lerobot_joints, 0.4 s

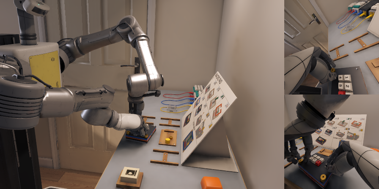R joints 75 65 -83 129 -159 44 -62, 551 -65 45, 16 57 -80, 97 7 24, 6, tips 17 40 134, 26 61 135, 7 63 136, -11 44 71. L joints 113 22 -120 83 -61 88 -9, 526 50 46, 0 0 -100, 28 -96 0, 16, tips 16 -34 134, 26 -66 135, 7 -67 135, -10 -44 68. Torso joints 649. Base. Camera 708 -917 481, -16 94 -30, 98 18 2
{"right_j1.pos": 74.9, "right_j2.pos": 64.5, "right_j3.pos": -82.9, "right_j4.pos": 128.7, "right_j5.pos": -159.0, "right_j6.pos": 44.2, "right_j7.pos": -62.4, "right_grip.pos": 6, "right_thumb_x.pos": 16.9, "right_thumb_y.pos": 40.2, "right_thumb_z.pos": 133.8, "right_index_x.pos": 26.0, "right_index_y.pos": 61.5, "right_index_z.pos": 135.4, "right_middle_x.pos": 6.8, "right_middle_y.pos": 63.2, "right_middle_z.pos": 135.7, "right_ring_x.pos": -10.7, "right_ring_y.pos": 43.6, "right_ring_z.pos": 71.0, "left_j1.pos": 112.6, "left_j2.pos": 22.3, "left_j3.pos": -119.7, "left_j4.pos": 83.3, "left_j5.pos": -60.9, "left_j6.pos": 88.4, "left_j7.pos": -9.1, "left_grip.pos": 16, "left_thumb_x.pos": 15.8, "left_thumb_y.pos": -33.9, "left_thumb_z.pos": 134.0, "left_index_x.pos": 25.7, "left_index_y.pos": -66.1, "left_index_z.pos": 135.1, "left_middle_x.pos": 6.7, "left_middle_y.pos": -66.7, "left_middle_z.pos": 135.0, "left_ring_x.pos": -10.5, "left_ring_y.pos": -43.6, "left_ring_z.pos": 67.5, "t1.pos": 648.7, "forward.pos": 0.0, "left.pos": 0.0, "turn_left.pos": 0.0}

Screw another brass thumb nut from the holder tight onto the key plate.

{"right_j1.pos": 73.7, "right_j2.pos": 63.5, "right_j3.pos": -83.5, "right_j4.pos": 127.5, "right_j5.pos": -159.9, "right_j6.pos": 44.1, "right_j7.pos": -62.2, "right_grip.pos": 35, "right_thumb_x.pos": 12.7, "right_thumb_y.pos": 17.0, "right_thumb_z.pos": 137.4, "right_index_x.pos": 26.1, "right_index_y.pos": 61.7, "right_index_z.pos": 135.5, "right_middle_x.pos": 5.8, "right_middle_y.pos": 76.7, "right_middle_z.pos": 140.7, "right_ring_x.pos": -10.6, "right_ring_y.pos": 43.6, "right_ring_z.pos": 71.1, "left_j1.pos": 107.9, "left_j2.pos": 25.0, "left_j3.pos": -121.3, "left_j4.pos": 75.4, "left_j5.pos": -43.8, "left_j6.pos": 90.0, "left_j7.pos": 11.5, "left_grip.pos": 4, "left_thumb_x.pos": 16.9, "left_thumb_y.pos": -39.6, "left_thumb_z.pos": 134.4, "left_index_x.pos": 25.8, "left_index_y.pos": -57.3, "left_index_z.pos": 135.7, "left_middle_x.pos": 6.9, "left_middle_y.pos": -63.5, "left_middle_z.pos": 135.3, "left_ring_x.pos": -10.6, "left_ring_y.pos": -43.7, "left_ring_z.pos": 71.4, "t1.pos": 647.6, "forward.pos": 0.1, "left.pos": 0.0, "turn_left.pos": 0.0}
